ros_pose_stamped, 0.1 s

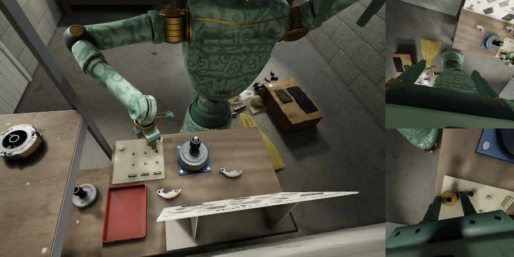R 391 -363 868, -1 -1 -100, 89 45 -1, 44. L 374 139 1322, 3 -1 -100, 0 -100 1, 110. Base. Camera 781 -286 1527, -55 12 -83, 14 99 6
right_pose: {position: {x: 0.3913, y: -0.3629, z: 0.8683}, orientation: {x: -0.526, y: -0.850, z: 0.005, w: 0.001}}
right_gripper: {position: 0.0439}
left_pose: {position: {x: 0.3736, y: 0.1386, z: 1.3217}, orientation: {x: 1.000, y: 0.002, z: 0.013, w: 0.003}}
left_gripper: {position: 0.1100}
base: {forward: 0.0000, left: 0.0000, turn_left: 0.000}

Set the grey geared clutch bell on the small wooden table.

right_pose: {position: {x: 0.3960, y: -0.3618, z: 0.8899}, orientation: {x: -0.526, y: -0.850, z: 0.005, w: 0.001}}
left_pose: {position: {x: 0.3736, y: 0.1387, z: 1.3217}, orientation: {x: 1.000, y: 0.002, z: 0.013, w: 0.004}}
